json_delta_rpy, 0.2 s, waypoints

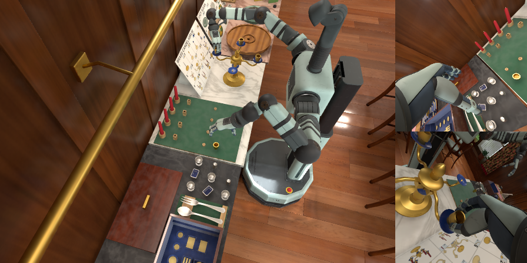R 550 -327 224, 1 2 -100, -40 92 1, 24, tips 12 20 104, 20 56 105, 5 57 105, -8 36 47. L 424 369 355, 0 0 -100, -100 -1 0, 81, tips 13 10 103, 18 -89 104, 3 -89 105, -11 -90 102. Base. Camera 388 1034 1344, 12 -55 -83, -98 -19 -2

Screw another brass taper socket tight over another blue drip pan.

{"right": {"position": {"x": -0.1, "y": -0.3, "z": -3.7}, "rotation": {"roll": 0.2, "pitch": 0.0, "yaw": 0.0}, "grip": 0.11, "thumb": {"thumb_x": 1.0, "thumb_y": 11.4, "thumb_z": -2.6}, "index": {"index_x": -1.1, "index_y": -5.7, "index_z": -1.5}, "middle": {"middle_x": -0.1, "middle_y": -4.8, "middle_z": -1.6}, "ring": {"ring_x": 0.0, "ring_y": 0.0, "ring_z": -0.1}}, "left": {"position": {"x": 0.4, "y": 0.0, "z": -0.2}}}
